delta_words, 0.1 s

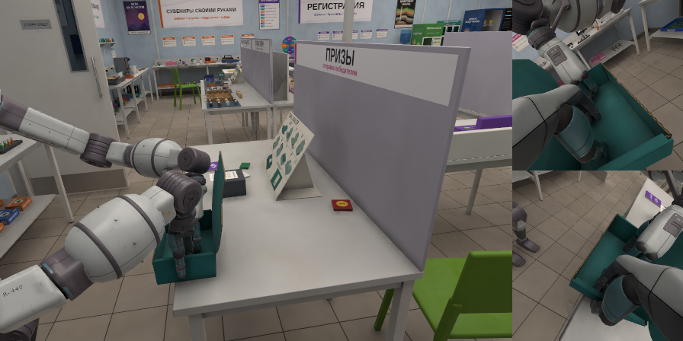R -219 584 696, 7 92 -38, -16 39 91, 19, tips 25 48 150, 31 87 156, 6 86 153. L -222 596 860, -2 100 -1, -16 0 99, 49, tips 21 -23 153, 30 -92 155, 6 -92 154. Base. Camera 1400, -1 39 92, 100 3 0

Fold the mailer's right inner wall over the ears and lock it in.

R right 1 up 2 away 2 tipnear 1 close 15t503521490i500499500m500494498 L left 1 down 11 away 1 tipaway 0 close 1t499497500i500499501m500497502 B500500500
